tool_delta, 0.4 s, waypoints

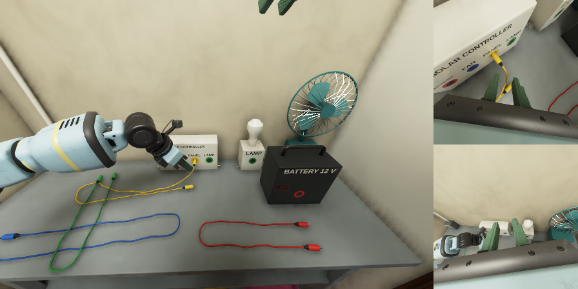R 95 -65 320, -27 52 81, 95 0 32, 28. L -111 347 397, 38 86 35, 68 0 -74, 28. Base. Camera 1290, 0 54 84, 100 0 0

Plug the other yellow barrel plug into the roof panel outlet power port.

R500500500 L472503507476500540500
